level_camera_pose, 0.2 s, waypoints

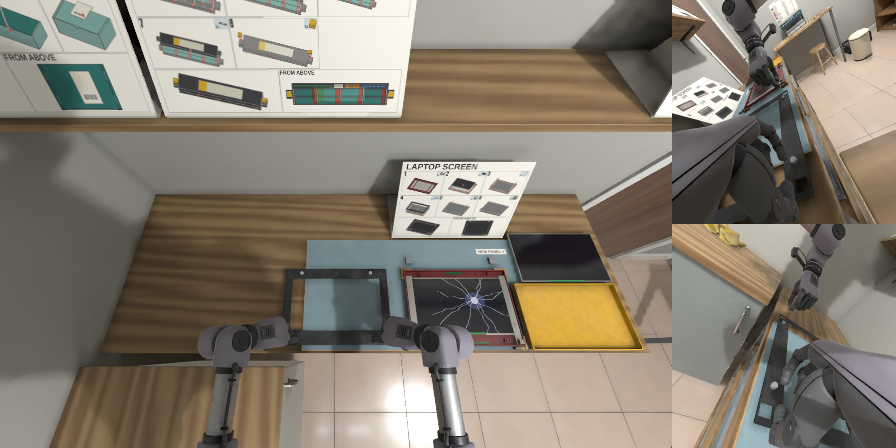R 158 856 26, -5 100 0, -97 -5 23, 14, tips 15 26 109, 23 66 110, 5 44 74, -11 40 66, -27 38 60. L -159 857 26, 5 100 0, -97 5 -22, 14, tips 15 -26 108, 23 -66 110, 5 -44 74, -11 -40 66, -27 -38 60. Base. Head 0 64. Camera 917, 0 90 43, 100 0 0
R539714257495600500403495523014t500500500i500500500m500500500r500500500l500500500 L460714257505600500403505478014t500500500i500500500m500500500r500500500l500500500 B500500500 E500500

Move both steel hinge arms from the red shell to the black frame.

R540714257495600500403495523014t499499500m500500501r500500501 Li500500501m500500499 B500491500
